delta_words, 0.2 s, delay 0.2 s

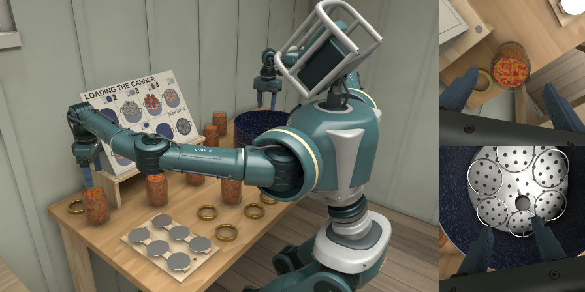R 205 514 1401, 1 100 -1, 83 -1 -55, 50. L -391 583 943, 2 100 1, 4 1 -100, 84. Base. Camera 765, 0 45 89, 100 -1 0

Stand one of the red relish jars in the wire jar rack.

R right 0 L left 8 down 19 away 6 cw 2 tipleft 1 B500500500
